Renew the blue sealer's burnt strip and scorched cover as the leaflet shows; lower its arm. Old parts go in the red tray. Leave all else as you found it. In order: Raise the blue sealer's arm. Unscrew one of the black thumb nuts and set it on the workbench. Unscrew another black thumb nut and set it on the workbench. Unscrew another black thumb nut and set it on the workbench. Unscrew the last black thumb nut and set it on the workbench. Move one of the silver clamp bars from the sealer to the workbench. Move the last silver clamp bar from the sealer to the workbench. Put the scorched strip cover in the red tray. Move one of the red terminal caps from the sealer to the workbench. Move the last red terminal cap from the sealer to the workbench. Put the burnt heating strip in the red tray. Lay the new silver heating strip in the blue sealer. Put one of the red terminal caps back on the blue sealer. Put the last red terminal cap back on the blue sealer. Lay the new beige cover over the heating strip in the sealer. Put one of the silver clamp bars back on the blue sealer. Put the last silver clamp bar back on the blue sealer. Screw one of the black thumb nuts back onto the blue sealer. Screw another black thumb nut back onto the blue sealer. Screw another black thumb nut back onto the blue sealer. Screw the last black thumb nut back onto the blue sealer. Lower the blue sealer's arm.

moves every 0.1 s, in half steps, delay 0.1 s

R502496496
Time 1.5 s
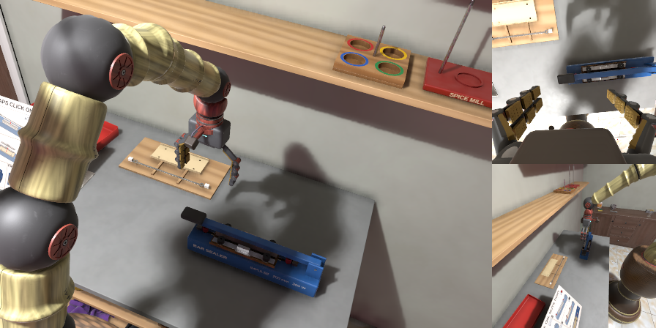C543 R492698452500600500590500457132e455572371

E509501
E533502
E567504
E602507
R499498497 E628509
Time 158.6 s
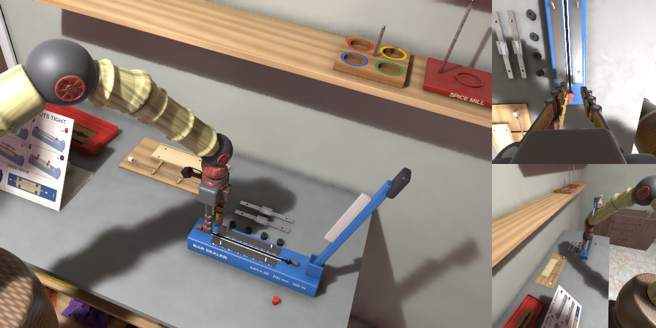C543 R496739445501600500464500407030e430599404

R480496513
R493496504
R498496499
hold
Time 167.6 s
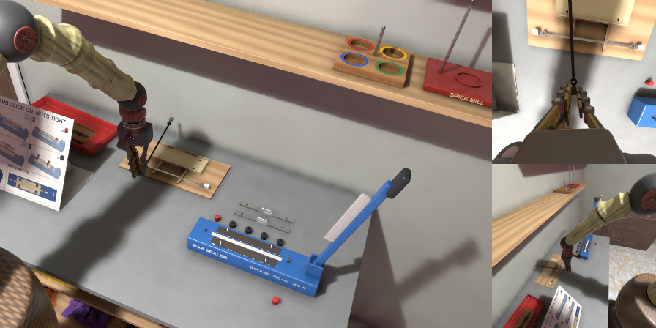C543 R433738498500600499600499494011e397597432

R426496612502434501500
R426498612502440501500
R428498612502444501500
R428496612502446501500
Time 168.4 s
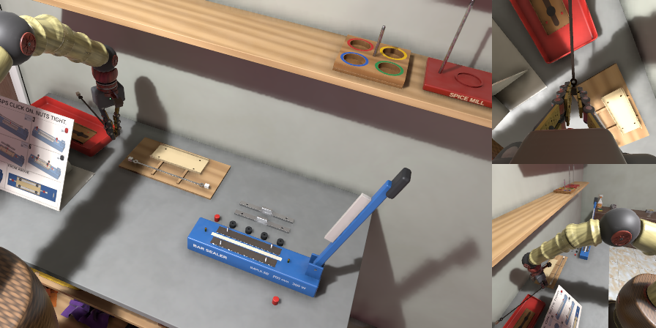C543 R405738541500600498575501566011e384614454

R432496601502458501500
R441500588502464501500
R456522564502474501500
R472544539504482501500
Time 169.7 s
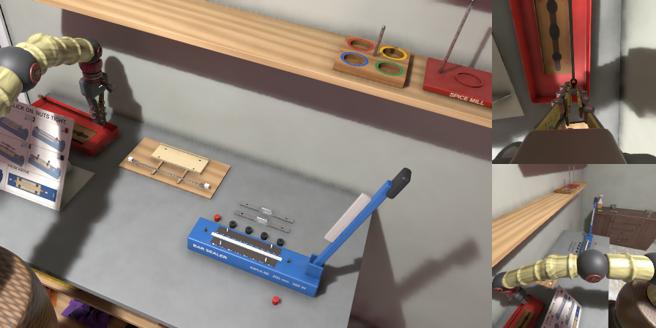C543 R387749568501600500545500589011e375642469

hold
hold
R502496493
R504496493
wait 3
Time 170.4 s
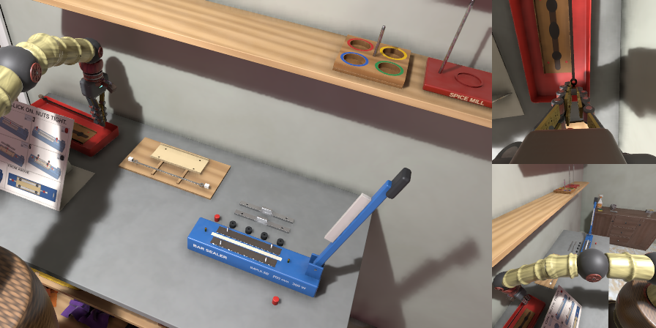C543 R388749567500600500545500589011e375641469

R504512493
R506530492
R506554492
R503562495500500502510
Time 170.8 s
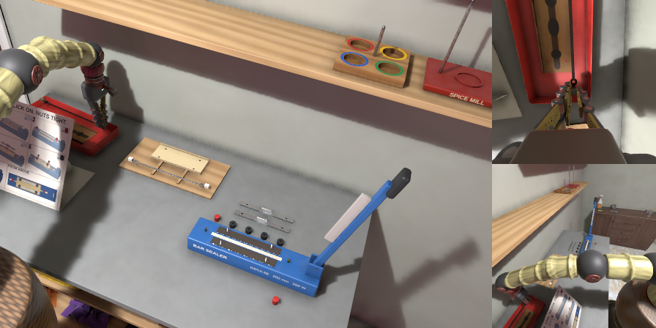C543 R389753567500600500545500589011e376643469

R501552496500500500507
R501532496
R499510496502500500500
hold
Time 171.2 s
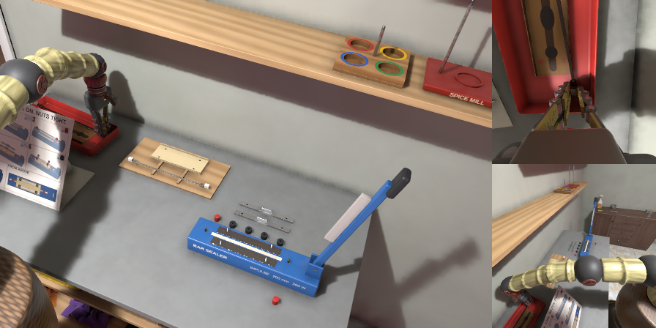C543 R389763567500600499545501589018e376650471

hold
R501496496
hold
hold
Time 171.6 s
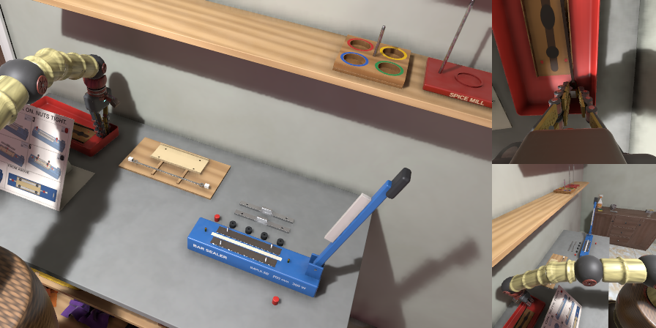C543 R389763567500600500545500589018e376651471

hold
R501492496
R501480496
R501462496
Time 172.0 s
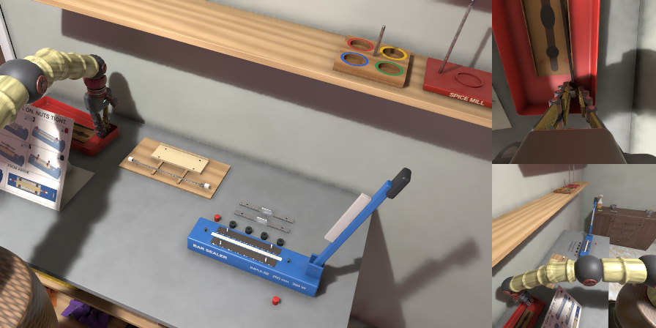C543 R389763567500600500545500589018e376650471

R501430496500502500500
R502406493500508500508
R513398485500532500500
R526414469500562500500
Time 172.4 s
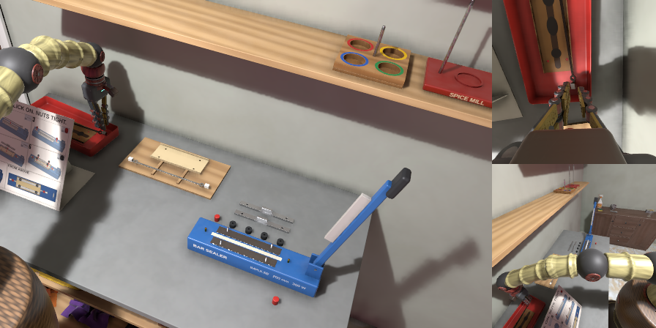C543 R389749566500600500549499587018e376642469

R537444456500590500500
R542470451500604500500
R545492448499612502500
R546496450499614502500
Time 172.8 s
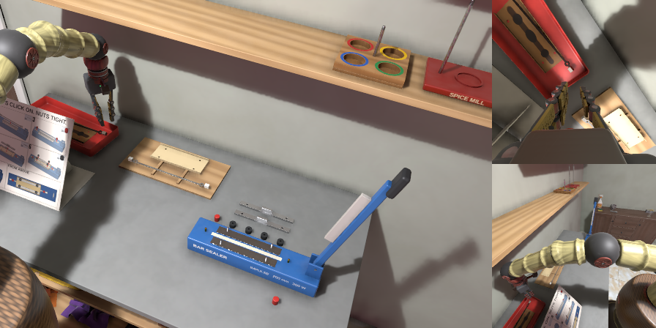C543 R397740557500600501594500533026e380626462

R545496448498614500500
R543494449500614500500
R543494449500614500500
R545496448498614500500
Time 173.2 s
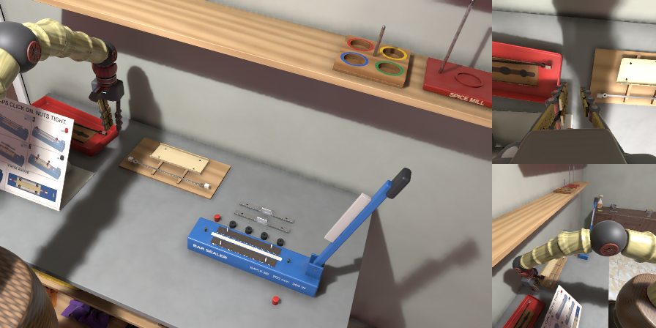C543 R405740549500600501594500465026e383621458

R545496448498612500500
R545496448498612500500
R543496449500614500500
R543496449500614498500
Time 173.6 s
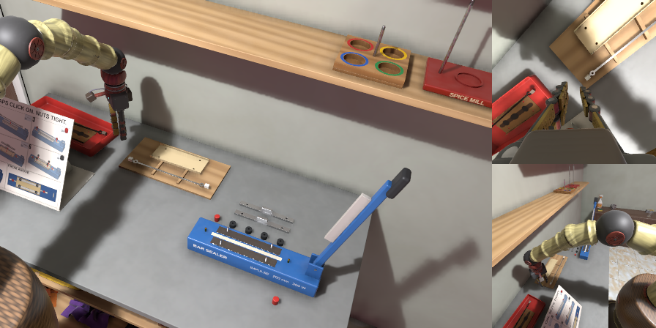C543 R415740537500600500532500405026e389614452

R540500451500608498500
R537504456498596500500
R526514471500566500500
R515522484500534500500
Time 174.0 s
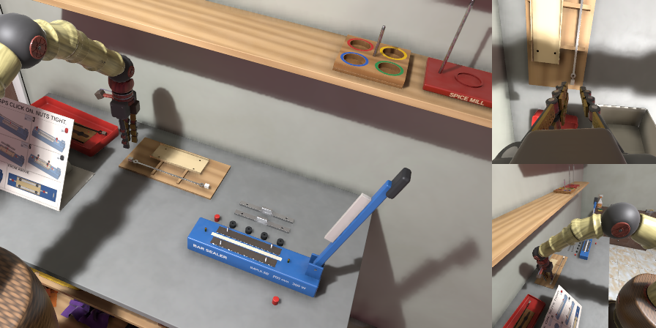C543 R422742529500600500469500405026e393611448

R504516493
R501504496500502500500
hold
hold
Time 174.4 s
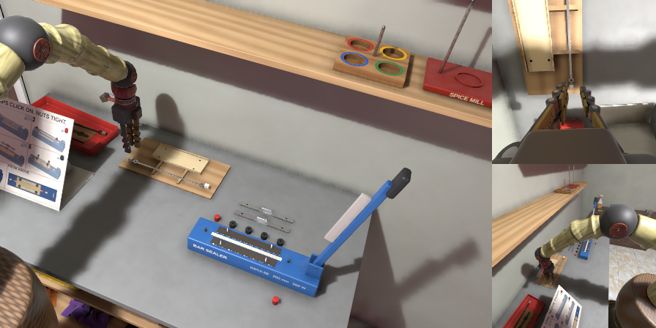C543 R423744529500600500464500407026e393613449

hold
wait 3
R500496498
hold
R500498498
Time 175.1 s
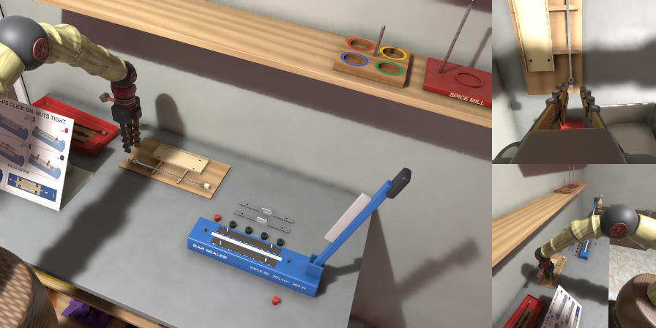C543 R423744529500600500464500407026e393612449

hold
hold
hold
R497512503
R494530508
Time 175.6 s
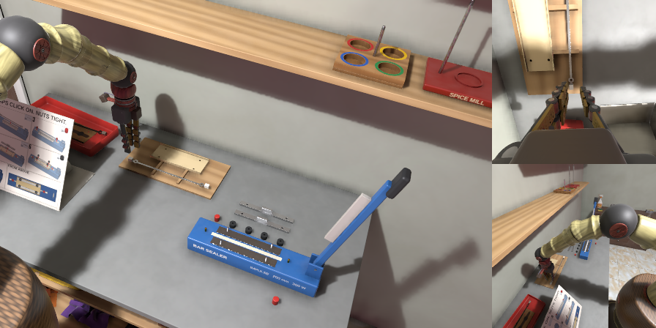C543 R423745529500600500464500407026e393613449

R488554511
R488562511500502500474
R491558506
R498540500
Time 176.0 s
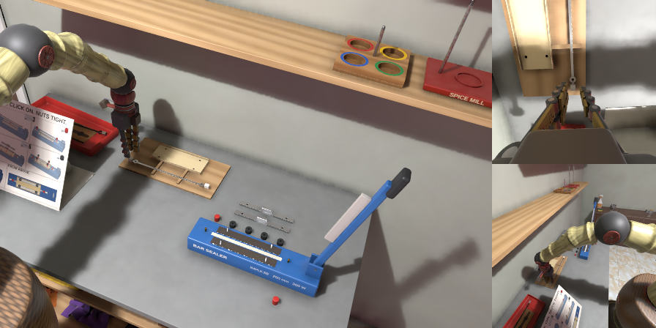C543 R421754531500600500464499407026e393620453

R501518498
hold
hold
hold
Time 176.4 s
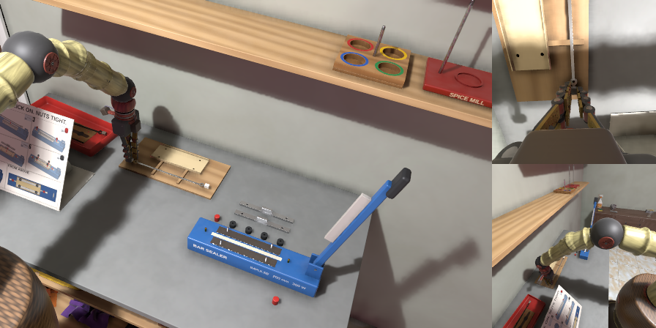C543 R420760532500600500463500407012e394624455

hold
hold
hold
R501480498
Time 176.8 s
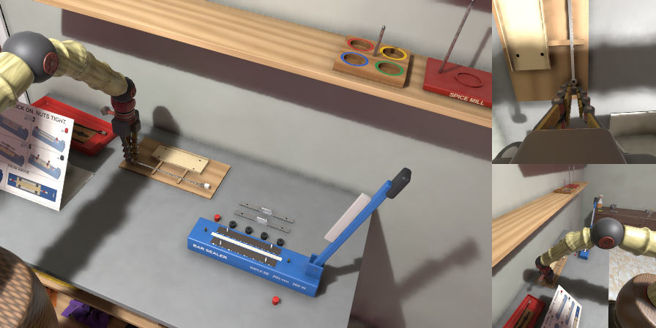C543 R420760532500600500463500407011e394624455

R501462498
R501434498
R504416491
R521408475
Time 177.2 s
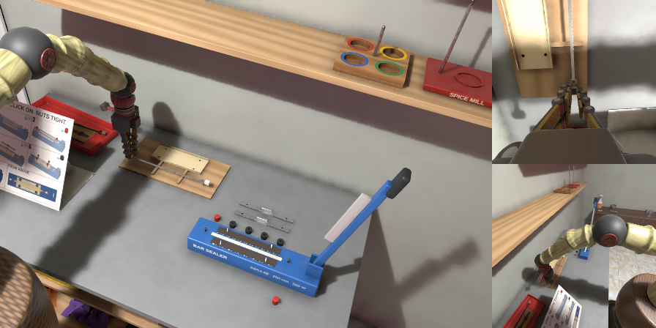C543 R420752532500600500463500407011e393616451

R538418452
R560448426
R577474410
R585492399
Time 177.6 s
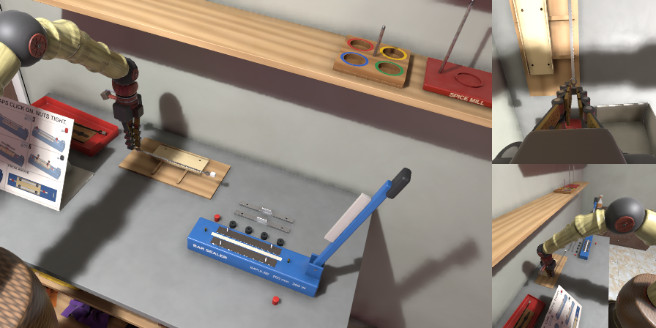C543 R429738521500600501463501407011e397605441

R586496397
R584496398
R584496396
R584496398
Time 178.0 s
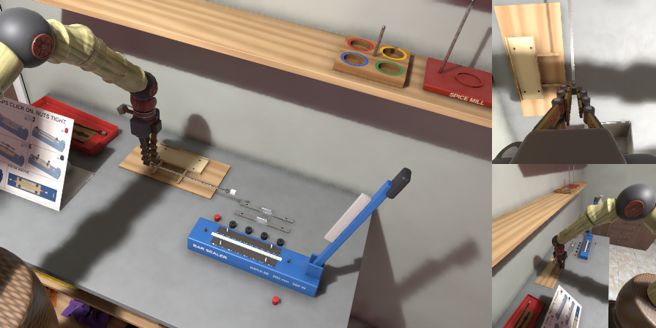C543 R444738504499600501463500407011e403601433

R584496398
R584498398
R583498398
R583498398
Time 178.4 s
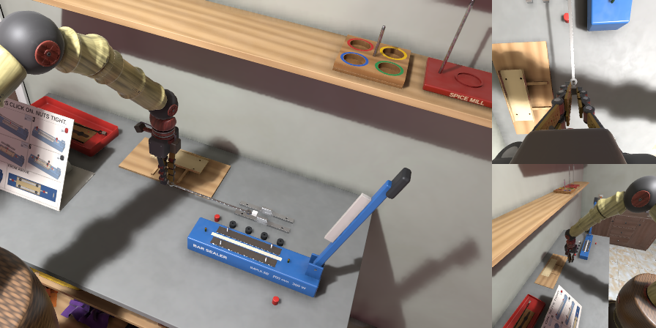C543 R461738484499600501463500407011e412598423

R583496398
R583496400
R580498403
R565506419
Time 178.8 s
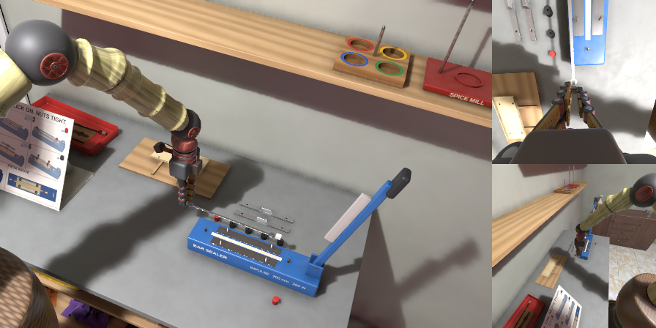C543 R480738461499600501463500407011e422597410

R548516441
R526524469
R507524488
R497516497
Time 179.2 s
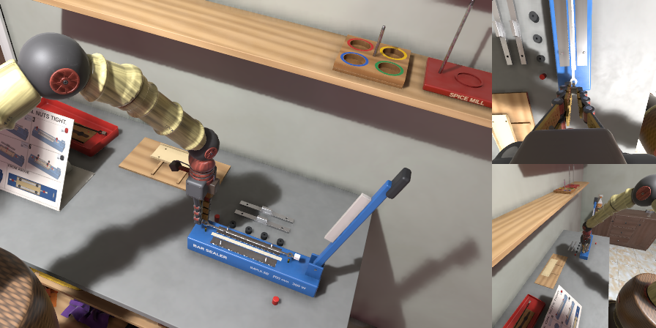C543 R489742450499600500463500407011e427600408

hold
hold
hold
hold
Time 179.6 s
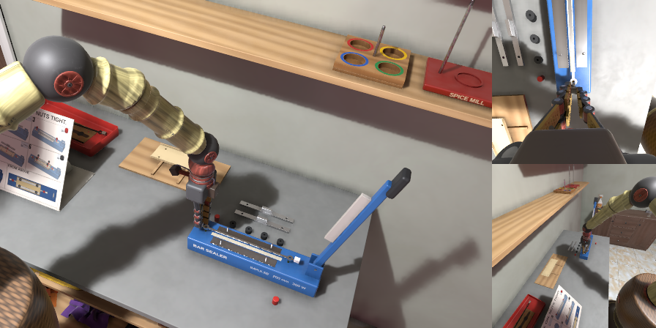C543 R488744450500600500463500407011e427600408

hold
R498496500
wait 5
R496496501
hold
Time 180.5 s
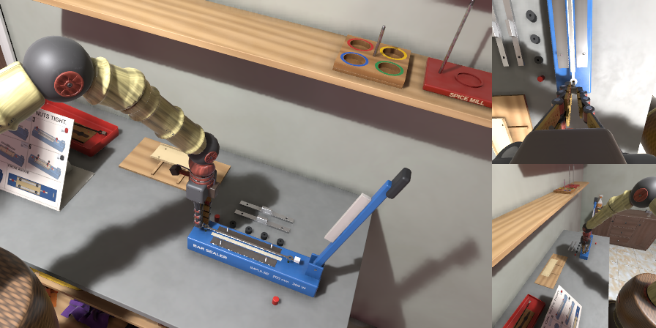C543 R488744450500600500463500407011e427600408

hold
hold
R496498499
R496500499
R496504499
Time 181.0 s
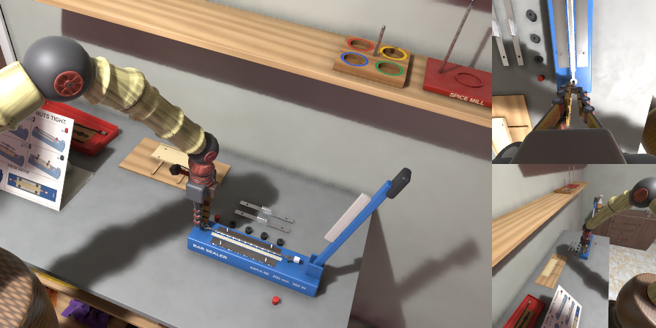C543 R488744450500600500463500407011e427600408

R496506499
R498508499
R498508500
R498508499
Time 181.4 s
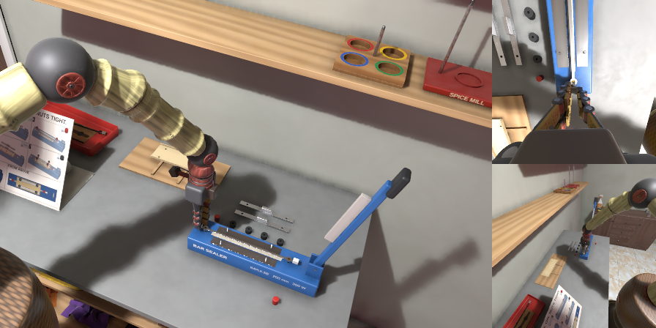C543 R488746451500600500463500407011e428601409

R498508499
R498508499
R498506499
hold
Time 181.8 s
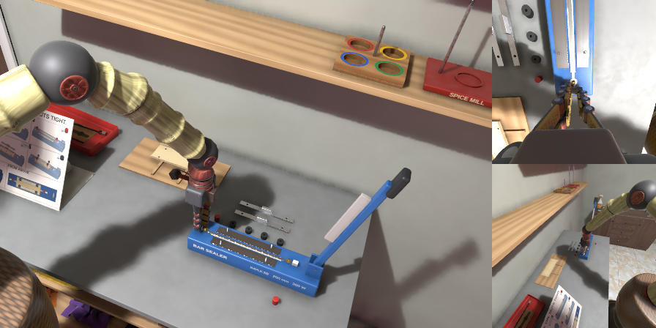C543 R488749450500600500463500407011e429602409

hold
hold
R498498500500500500511
hold
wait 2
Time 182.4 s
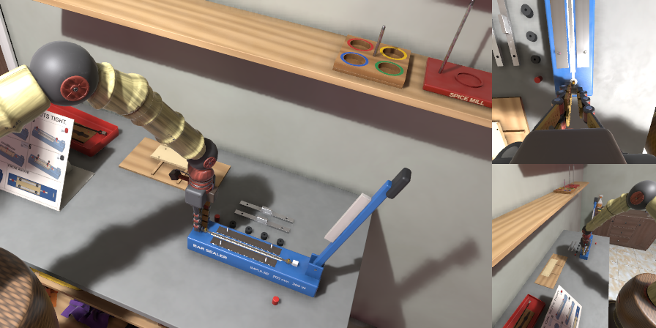C543 R488749451500600500463500407013e429603410

hold
hold
hold
hold
R498480499
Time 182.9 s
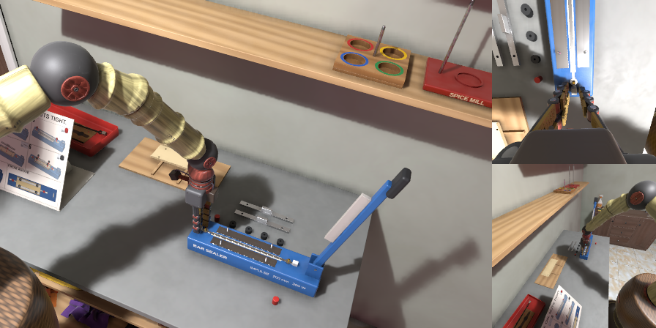C543 R488749451500600500463500407022e429603410

R499464496500500500508
R510450489
R521454476
R551468455
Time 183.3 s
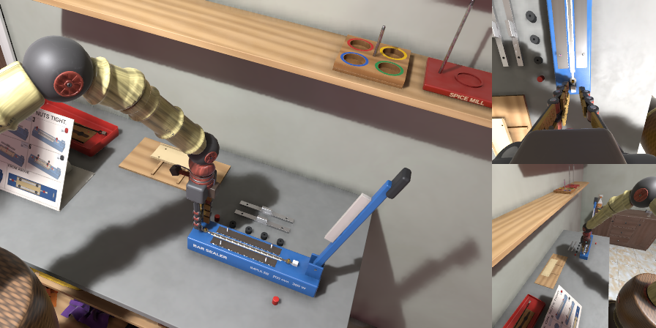C543 R490741449500600500463500407022e427599407

R574486433
R593498418
R599498415
R599498415
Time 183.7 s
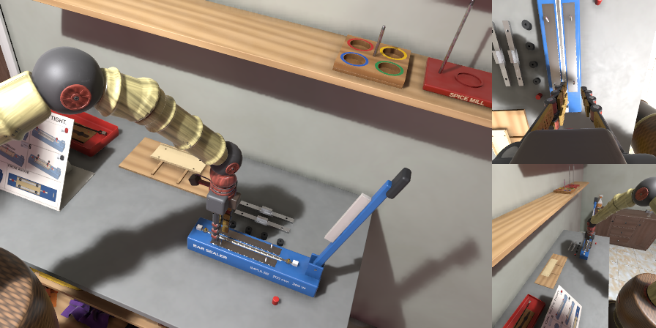C543 R505740436499600500463500407030e434601401

R596496413
R598494413
R598496413
R599502415
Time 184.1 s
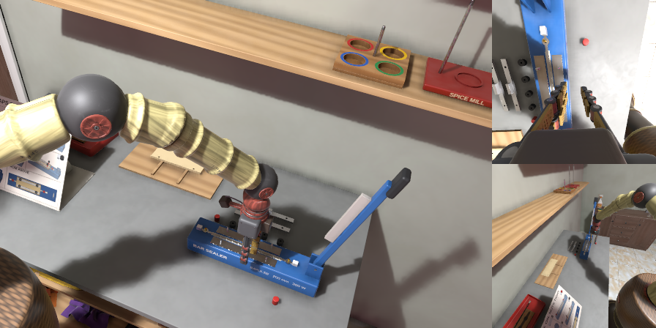C543 R528740417499600500463500407030e447609390

R594512418
R574536433
R550558453
R523562476
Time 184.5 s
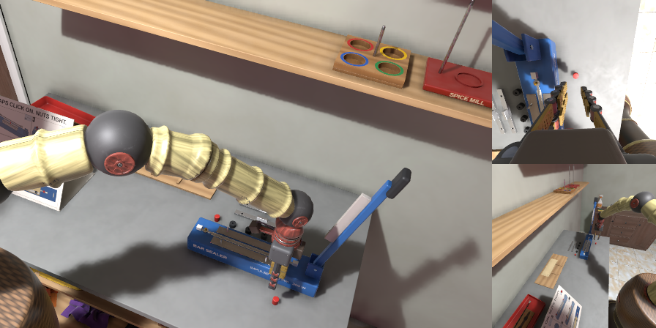C543 R543747403499600500463500407030e457621384

R508546492
R498520500
hold
R496496501
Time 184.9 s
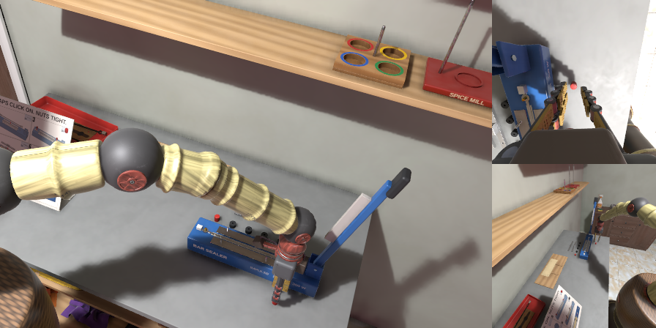C543 R545754402499600500463499407030e459626384

hold
hold
hold
hold
R496506499
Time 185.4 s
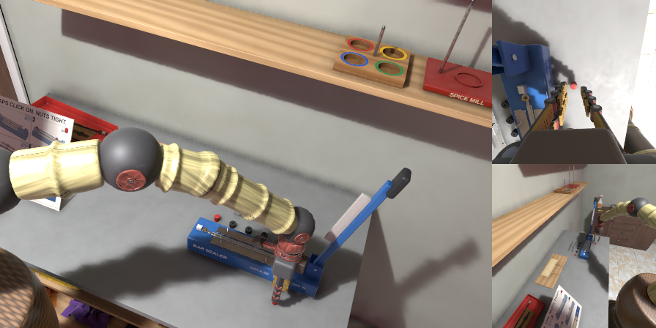C543 R545754402500600500463500407030e459626384

R496518499
R496534499
R498540500502500500477
R498536499
